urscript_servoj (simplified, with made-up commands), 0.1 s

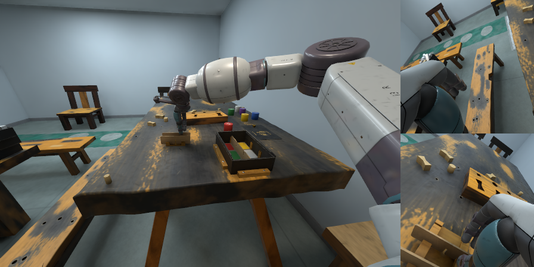R joints -19 133 52 97 74 -70 83, 852 -340 1052, 4 -2 -100, 85 -53 4, 23, tips 21 36 153, 29 79 154, 6 79 154. L joints 150 58 -74 111 87 -99 53, 650 251 1286, 0 0 -100, -100 0 0, 119, tips 21 14 152, 30 -130 154, 6 -130 154. Torso joints 341. Base. Head -34 24. Camera 240 -51 1325, 76 -51 -41, -56 -83 0
right: servoj([-0.3311, 2.3200, 0.8997, 1.6964, 1.2900, -1.2138, 1.4448])
right: rq_move(207)
right: set_thumb([0.021, 0.036, 0.153])
right: set_index([0.029, 0.079, 0.154])
right: set_middle([0.006, 0.079, 0.154])
left: servoj([2.6163, 1.0084, -1.2944, 1.9450, 1.5256, -1.7202, 0.9200])
left: rq_move(0)
left: set_thumb([0.021, 0.014, 0.152])
left: set_index([0.030, -0.130, 0.154])
left: set_middle([0.006, -0.130, 0.154])
set_torso([0.341])
set_base([0.000, 0.000, 0.0000])
set_head([-0.5926, 0.4178])

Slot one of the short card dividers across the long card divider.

right: servoj([-0.3376, 2.3188, 0.8963, 1.6985, 1.2830, -1.2042, 1.4467])
right: rq_move(206)
right: set_index([0.029, 0.080, 0.154])
